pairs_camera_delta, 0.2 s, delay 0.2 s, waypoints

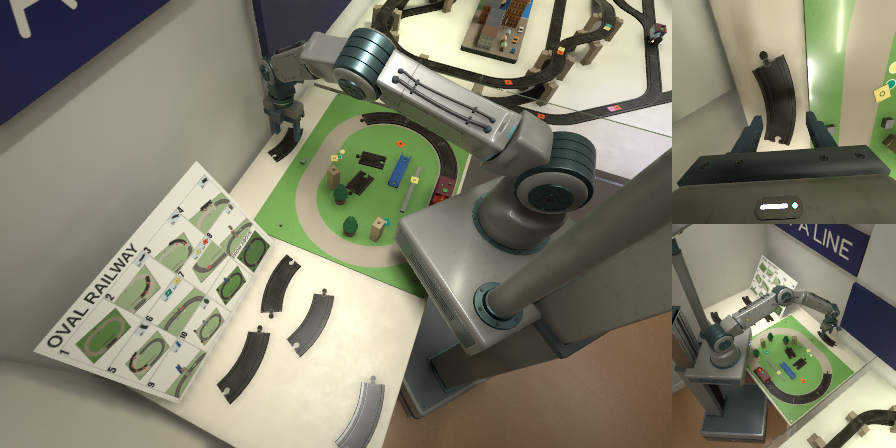R -153 -284 1050, -1 52 86, 89 39 -22, 60. Base. Camera 1617, 2 -51 -86

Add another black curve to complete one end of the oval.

position x=-2 y=+6 z=+17 rotation rx=+0.4 ry=-0.3 rz=+0.5 | base forward=+1 left=+0 turn_left=+0.0
